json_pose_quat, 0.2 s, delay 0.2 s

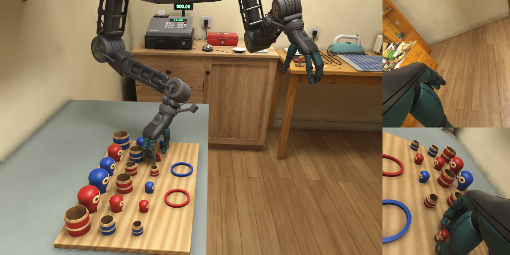R 321 -284 848, -1 1 -100, 22 -98 -1, 31, tips 15 24 124, 23 70 125, 6 70 125, -10 40 66. L 490 146 1104, 0 0 -100, -100 0 0, 96, tips 15 12 123, 21 -106 124, 4 -106 125, -13 -107 122. Base. Camera 1117 -647 1405, -75 47 -47, 52 85 1
{"right": {"position": [0.321, -0.284, 0.848], "rotation": [0.004, -0.994, -0.111, 0.005], "gripper": 0.031, "thumb": [0.015, 0.024, 0.124], "index": [0.023, 0.070, 0.125], "middle": [0.006, 0.070, 0.125], "ring": [-0.010, 0.040, 0.066]}, "left": {"position": [0.490, 0.146, 1.104], "rotation": [0.000, 0.707, -0.707, 0.000], "gripper": 0.096, "thumb": [0.015, 0.012, 0.123], "index": [0.021, -0.106, 0.124], "middle": [0.004, -0.106, 0.125], "ring": [-0.013, -0.107, 0.122]}, "base": [0.000, 0.000, 0.000]}

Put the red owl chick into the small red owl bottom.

{"right": {"gripper": 0.019, "thumb": [0.015, 0.031, 0.124], "index": [0.023, 0.063, 0.125], "middle": [0.006, 0.063, 0.125]}}
